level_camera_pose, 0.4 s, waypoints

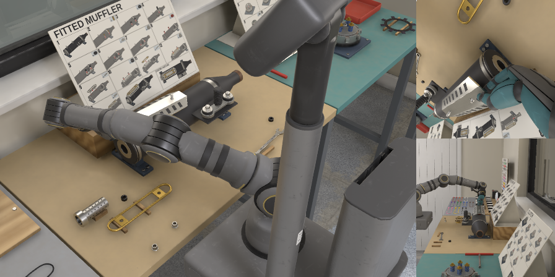R -216 856 1057, 72 6 69, -4 100 -5, 0, tips 14 39 102, 14 47 104, 6 38 53. Base. Camera 1828, 0 66 75, 100 0 0
R446714514572506569496600495000t500500500i500500500m500500500 B500500500

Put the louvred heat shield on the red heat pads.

R446716514568533565477594475000t504531478i506472483
